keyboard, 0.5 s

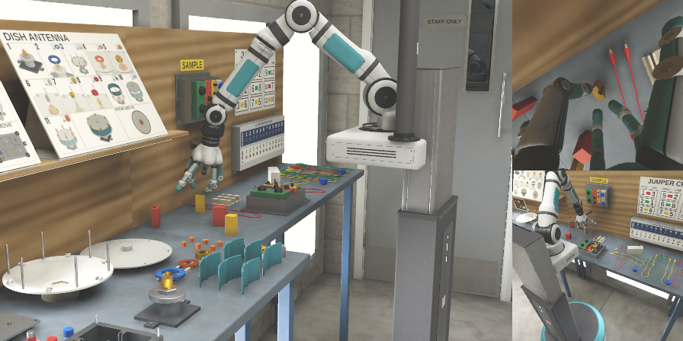R -179 453 2039, -20 98 9, 94 22 -27, 37, tips 0 -27 146, 113 -36 129, 15 22 147, -16 21 147, -113 -37 129. Base. Camera 540, 0 19 98, 100 0 0

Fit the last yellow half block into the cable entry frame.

> a2 f7 w1
